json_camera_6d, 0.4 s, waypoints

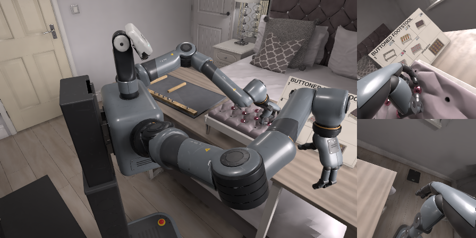R 414 139 714, -14 50 85, 34 83 -44, 96, tips 17 -13 122, 29 102 125, 6 107 124, -18 107 121. L 416 21 1068, 3 82 57, -89 27 -36, 11, tips 17 -27 107, 26 -65 109, 6 -45 64, -13 -42 57. Base. Camera 767, -2 -83 -56
{"right": {"position": [0.414, 0.139, 0.714], "rotation": [0.928, -0.231, 0.291, 0.344, 0.832, -0.436], "gripper": 0.096, "thumb": [0.017, -0.013, 0.122], "index": [0.029, 0.102, 0.125], "middle": [0.006, 0.107, 0.124], "ring": [-0.018, 0.107, 0.121]}, "left": {"position": [0.416, 0.021, 1.068], "rotation": [0.448, 0.495, -0.744, -0.893, 0.274, -0.356], "gripper": 0.011, "thumb": [0.017, -0.027, 0.107], "index": [0.026, -0.065, 0.109], "middle": [0.006, -0.045, 0.064], "ring": [-0.013, -0.042, 0.057]}, "base": [0.000, 0.000, 0.000]}

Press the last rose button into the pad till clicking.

{"right": {"position": [0.414, 0.139, 0.714], "rotation": [0.928, -0.231, 0.291, 0.344, 0.832, -0.436], "gripper": 0.096, "thumb": [0.017, -0.013, 0.122], "index": [0.029, 0.105, 0.123], "middle": [0.006, 0.107, 0.124], "ring": [-0.018, 0.107, 0.121]}, "left": {"position": [0.428, 0.007, 1.067], "rotation": [0.448, 0.495, -0.744, -0.893, 0.275, -0.355], "gripper": 0.015, "thumb": [0.017, -0.025, 0.108], "index": [0.025, -0.068, 0.109], "middle": [0.006, -0.045, 0.071], "ring": [-0.013, -0.041, 0.064]}, "base": [0.000, 0.000, 0.000]}
